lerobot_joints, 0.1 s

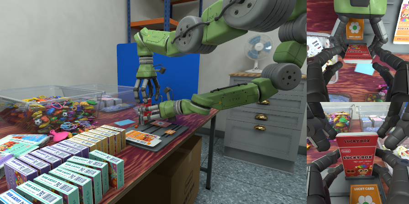R joints -35 -24 30 71 87 40 -9, 547 -46 58, 97 -1 -26, -1 -100 0, 59, tips 18 -37 146, 18 38 146, -18 38 146, -18 -37 146. L joints -27 21 42 37 49 -131 -15, 543 -47 118, -6 0 -100, 0 100 0, 65, tips 18 41 147, 18 -41 147, -18 -41 147, -18 41 146. Torso joints 660. Base. Camera 98 622 269, 52 -83 -20, -85 -53 1
{"right_j1.pos": -34.8, "right_j2.pos": -24.4, "right_j3.pos": 29.8, "right_j4.pos": 71.4, "right_j5.pos": 87.1, "right_j6.pos": 40.1, "right_j7.pos": -8.8, "right_grip.pos": 47, "right_thumb_x.pos": 18.4, "right_thumb_y.pos": -37.2, "right_thumb_z.pos": 146.4, "right_index_x.pos": 18.4, "right_index_y.pos": 37.7, "right_index_z.pos": 146.3, "right_middle_x.pos": -18.4, "right_middle_y.pos": 37.8, "right_middle_z.pos": 146.3, "right_ring_x.pos": -18.4, "right_ring_y.pos": -37.3, "right_ring_z.pos": 146.3, "left_j1.pos": -27.1, "left_j2.pos": 21.4, "left_j3.pos": 42.4, "left_j4.pos": 37.0, "left_j5.pos": 48.9, "left_j6.pos": -130.5, "left_j7.pos": -15.2, "left_grip.pos": 52, "left_thumb_x.pos": 18.4, "left_thumb_y.pos": 40.8, "left_thumb_z.pos": 146.6, "left_index_x.pos": 18.4, "left_index_y.pos": -40.6, "left_index_z.pos": 146.6, "left_middle_x.pos": -18.4, "left_middle_y.pos": -41.2, "left_middle_z.pos": 146.8, "left_ring_x.pos": -18.4, "left_ring_y.pos": 40.6, "left_ring_z.pos": 146.4, "t1.pos": 660.0, "forward.pos": 0.0, "left.pos": 0.0, "turn_left.pos": 0.0}

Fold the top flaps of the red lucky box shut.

{"right_j1.pos": -34.8, "right_j2.pos": -24.4, "right_j3.pos": 29.9, "right_j4.pos": 71.4, "right_j5.pos": 87.1, "right_j6.pos": 40.1, "right_j7.pos": -8.8, "right_grip.pos": 35, "right_thumb_x.pos": 18.4, "right_thumb_y.pos": -34.7, "right_thumb_z.pos": 146.1, "right_index_x.pos": 18.4, "right_index_y.pos": 34.0, "right_index_z.pos": 146.0, "right_middle_x.pos": -18.4, "right_middle_y.pos": 34.1, "right_middle_z.pos": 145.9, "right_ring_x.pos": -18.4, "right_ring_y.pos": -33.9, "right_ring_z.pos": 146.0, "left_j1.pos": -27.0, "left_j2.pos": 21.2, "left_j3.pos": 42.6, "left_j4.pos": 37.3, "left_j5.pos": 49.2, "left_j6.pos": -130.3, "left_j7.pos": -15.4, "left_grip.pos": 51, "left_thumb_x.pos": 18.4, "left_thumb_y.pos": 38.4, "left_thumb_z.pos": 146.6, "left_index_x.pos": 18.4, "left_index_y.pos": -38.8, "left_index_z.pos": 146.6, "left_middle_x.pos": -18.4, "left_middle_y.pos": -39.2, "left_middle_z.pos": 146.8, "left_ring_x.pos": -18.4, "left_ring_y.pos": 38.2, "left_ring_z.pos": 146.4, "t1.pos": 660.0, "forward.pos": -0.1, "left.pos": 0.0, "turn_left.pos": 0.0}
